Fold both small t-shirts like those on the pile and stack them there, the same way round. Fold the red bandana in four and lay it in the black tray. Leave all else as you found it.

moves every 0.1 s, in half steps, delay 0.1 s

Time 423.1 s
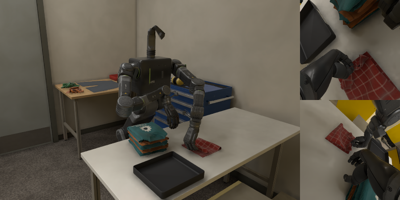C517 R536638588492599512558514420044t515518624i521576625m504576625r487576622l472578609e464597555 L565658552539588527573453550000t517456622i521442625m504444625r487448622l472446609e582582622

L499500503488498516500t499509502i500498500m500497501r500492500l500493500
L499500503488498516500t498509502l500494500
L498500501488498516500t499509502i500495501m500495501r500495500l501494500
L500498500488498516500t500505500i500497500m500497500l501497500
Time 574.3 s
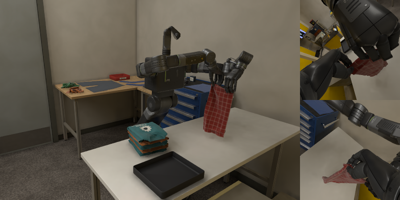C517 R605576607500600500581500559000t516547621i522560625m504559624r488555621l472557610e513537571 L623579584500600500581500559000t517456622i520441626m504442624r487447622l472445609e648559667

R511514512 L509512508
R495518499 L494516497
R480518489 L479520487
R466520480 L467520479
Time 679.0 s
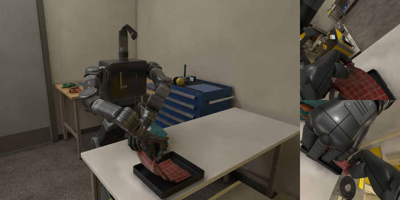C517 R503623459514597481581500559000t516546622i521558626m504555624r488552622l472554609e428574509 L484623484505600493581500559000t517453620i522440625m505441624r488445622l472443609e521569574

R512510514 L513510515
R512510514 L513510515
R514510513 L516508516
R516510516 L516510516
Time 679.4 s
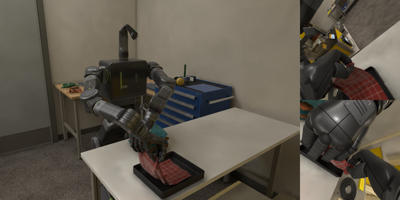C517 R506626461514597481581500559000t516546622i521558626m504555624r488552622l472554609e429575510 L487626486505600493581500559000t517453620i522440625m505441624r488445622l472443609e526571576

R518510515 L518510515
R519510517 L517512518
R519510517 L520510519e526500508
R520510519 L520510519e524502509
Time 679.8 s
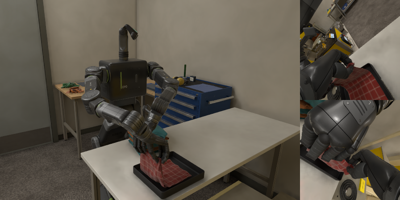C517 R509628464514597481581500559000t516546622i521558626m504555624r488552622l472554609e431577510 L491629488505600493581500559000t517453620i522440625m505441624r488445622l472443609e531572578

R520510519 L520508519e524504509
R520510519 L520510519
R523510519 L523510519
R523508519 L523508519
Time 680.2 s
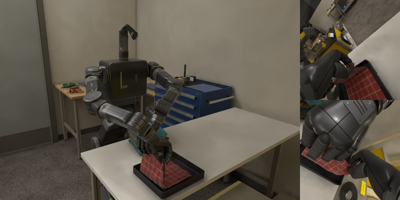C517 R513631467514597481581500559000t516546622i521558626m504555624r488552622l472554609e433578511 L495631491505600493581500559000t517453620i522440625m505441624r488445622l472443609e537573580

R524508521 L524508521
R524508521 L524508521
R524506521 L525508523
R524506521e515500505 L524506521
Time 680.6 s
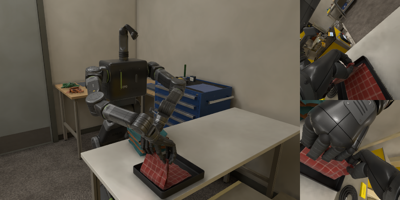C517 R518633470514597481581500559000t516546622i521558626m504555624r488552622l472554609e435579512 L499633494505600493581500559000t517453620i522440625m505441624r488445622l472443609e541575583

R524506521e515498505 L525506523
R524506521 L524508521
R524508521 L522508522
R524510521 L521510520
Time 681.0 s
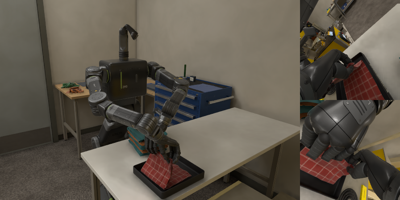C517 R523635474514597481581500559000t516546622i521558626m504555624r488552622l472554609e438580513 L504635499505600493581500559000t517453620i522440625m505441624r488445622l472443609e548576587

R523512519 L521510520
R520514519 L523512519
R520514519 L520514519
R519514517 L519516517e514504513
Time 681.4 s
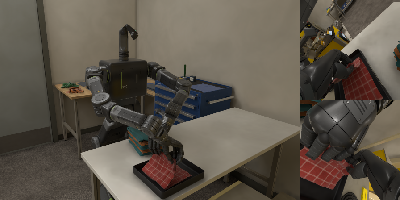C517 R527638477514597481581500559000t516546622i521558626m504555624r488552622l472554609e441581515 L509638502505600493581500559000t517453620i522440625m505441624r488445622l472443609e551578590

R519514517 L517516518
R516516516 L519514517
R513516515 L516516516
R513516515 L515516514
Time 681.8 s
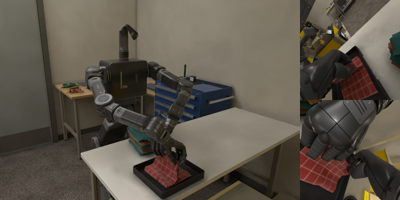C517 R531642480514597481581500559000t516546622i521558626m504555624r488552622l472554609e444583516 L512642505505600493581500559000t517453620i522440625m505441624r488445622l472443609e554579593

R512516514 L514514513
R511516512 L511514512
R511514512 L511516512
R511514512 L509516511
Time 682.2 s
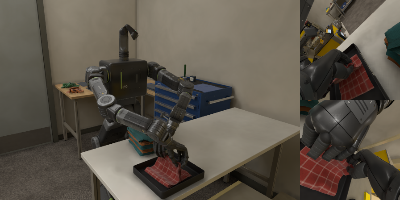C517 R533645482514597481581500559000t516546622i521558626m504555624r488552622l472554609e447585518 L515645507505600493581500559000t517453620i522440625m505441624r488445622l472443609e556581595

R510512510 L509514511
R508514509 L508512509
R507512508 L508512509
R504512507 L507512508
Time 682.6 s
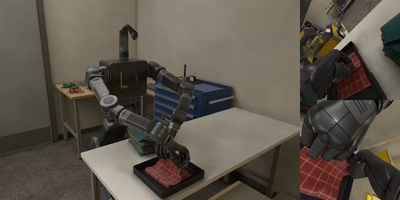C517 R535648483514597481580500559000t516546622i521558626m504555624r488552622l472554609e449586520 L517648508505600493581500559000t517453620i522440625m505441624r488445622l472443609e557583596

R503506505
hold
hold
hold
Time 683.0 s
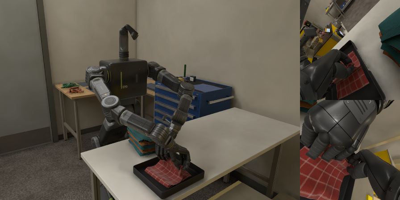C517 R536650484514597481581500559000t516546622i521558626m504555624r488552622l472554609e450586521 L517649508505600493581500559000t517453620i522440625m505441624r488445622l472443609e557584596

hold
hold
L498498501
R497496502
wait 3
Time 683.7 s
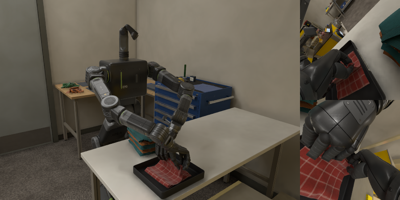C517 R535649484514597481581500559000t516546622i521558626m504555624r488552622l472554609e450586520 L517649508505600493581500559000t517453620i522440625m505441624r488445622l472443609e556584596

R496492500 L495492499
R489486497 L488486495
R483480491 L483480491
R480480489 L481478488
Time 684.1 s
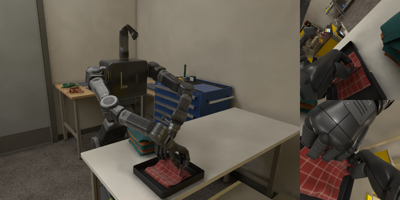C517 R534648483514597481581500559000t516546622i521558626m504555624r488552622l472554609e448586519 L515648507505600493581500559000t517453620i522440625m505441624r488445622l472443609e556583595

R481478488 L481478488
R480478489 L480478489
R479474487 L479476487
R479474487 L478474485
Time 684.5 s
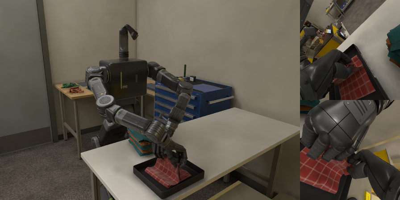C517 R530644480514597481581500559000t516546622i521558626m504555624r488552622l472554609e444584517 L511644504505600493581500559000t517453620i522440625m505441624r488445622l472443609e553581592

R478472485e481482488 L478472485e482480480
R476472486 L476472486
R474472483 L475472484
R476472486 L475472484
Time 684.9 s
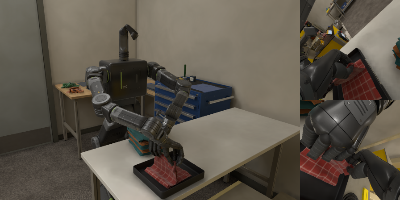C517 R525639476514597481581500559000t516546622i521558626m504555624r488552622l472554609e440582514 L507639500505600493581500559000t517453620i522440625m505441624r488445622l472443609e550578589

R475472484 L475472484
R475474484 L476474486
R475476484 L478476485
R478476485 L477476483
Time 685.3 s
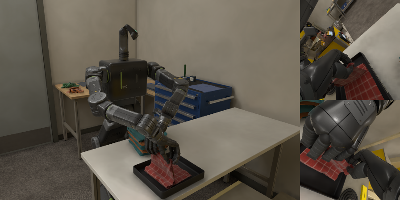C517 R520634472514597481581500559000t516546622i521558626m504555624r488552622l472554609e436580512 L502634497505600493581500559000t517453620i522440625m505441624r488445622l472443609e545575585

R478478485 L477478483
R478480485 L476480486
R479482487 L480482489
R481484490 L482484489
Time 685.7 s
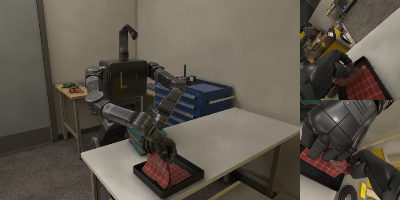C517 R516630469514597481581500559000t516546622i521558626m504555624r488552622l472554609e434578511 L497630493505600493581500559000t517453620i522440625m505441624r488445622l472443609e540574582

R482486492 L482484489
R486488492 L486488492
R495494499 L493494500
R503502505 L504504507
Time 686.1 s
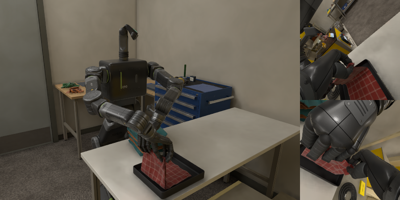C517 R513629467514597481581500559000t516546622i521558626m504555624r488552622l472554609e432577511 L495629491505600493581500559000t517453620i522440625m505441624r488445622l472443609e537573580

R510508510 L510508510
R511510512 L513510511
R511510512 L511510512
R511512512 L512510514
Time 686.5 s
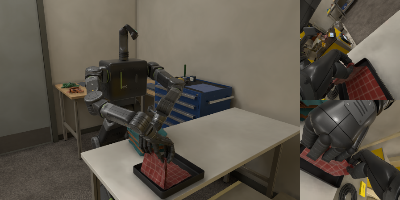C517 R515631468514597481580500559000t516546622i521558626m504555624r488552622l472554609e433578511 L497631492505600493581500559000t517453620i522440625m505441624r488445622l472443609e539574581

R514512513 L512512514
R515512514 L515512514e513502506
R516512516 L515514514
R516512516 L516512516
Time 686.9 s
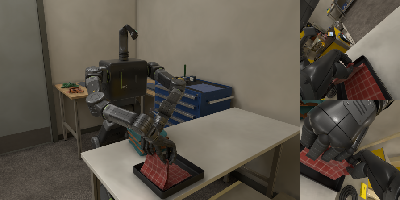C517 R518634470514597481581500559000t516546622i521558626m504555624r488552622l472554609e435579512 L499633494505600493581500559000t517453620i522440625m505441624r488445622l472443609e541575583

R516514516 L516514516
R516514516 L516514516
R516514516 L518514515
R516514516 L519514517
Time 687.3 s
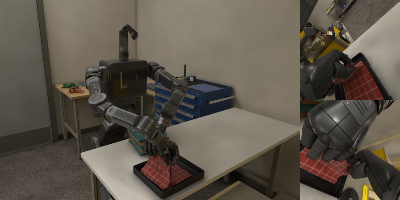C517 R521637473514597481581500559000t516546622i521558626m504555624r488552622l472554609e438581513 L503637497505600493581500559000t517453620i522440625m505441624r488445622l472443609e545577586

R518514515 L517514518
R519516517 L517516518
R517516518 L516516516
R516518516 L516516516
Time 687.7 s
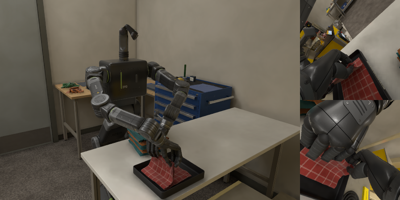C517 R525641476514597481581500559000t516546622i521558626m504555624r488552622l472554609e440583515 L506641500505600493581500559000t517453620i522440625m505441624r488445622l472443609e548579588

R516516516 L516516516
R516516516 L516518516
R515514514 L516518516
R515516514 L515516514
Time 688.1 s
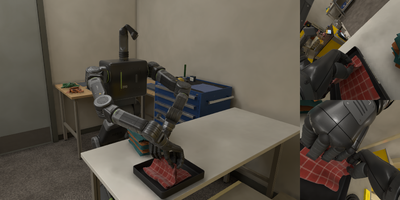C517 R528645478514597481581500559000t516546622i521558626m504555624r488552622l472554609e443585517 L510645503505600493581500559000t517453620i522440625m505441624r488445622l472443609e551582591

R516516516 L515514514
R513516515 L515514514
R513514515 L515516514
R512514514 L512514514
